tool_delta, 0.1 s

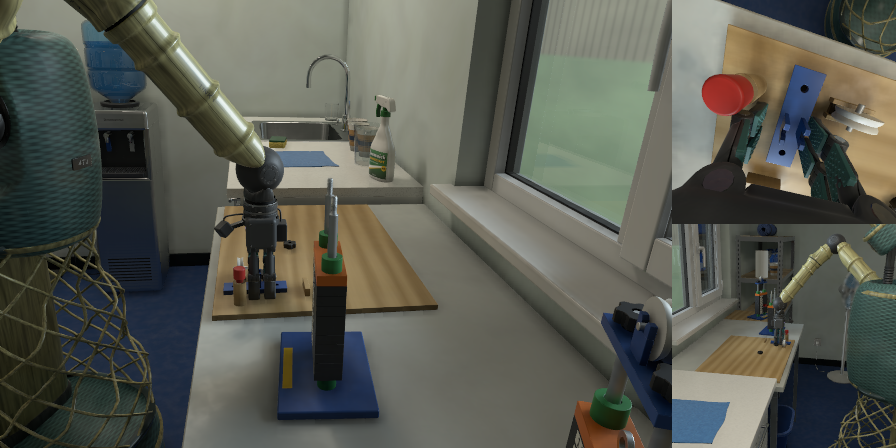R -128 465 894, 0 100 0, -16 0 99, 53. Base. Camera 494, 1 35 94, 100 -4 0

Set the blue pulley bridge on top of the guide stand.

R500501501500500500469 B500500500
